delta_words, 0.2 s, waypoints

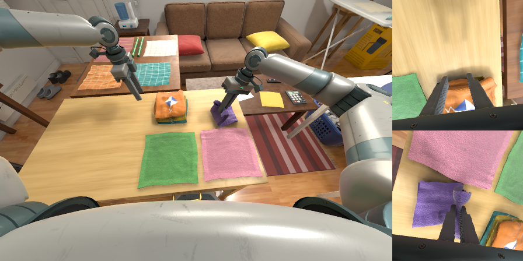R 131 503 444, -33 93 -12, -89 -35 -28, 9. L -276 441 491, 7 100 1, -7 0 100, 44. Base. Head 0 57. Camera 1339, 0 84 54, 100 0 0

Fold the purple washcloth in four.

R right 18 down 3 away 6 tipnear 2 tipleft 7 close 4 L right 0 B500500500 E500499
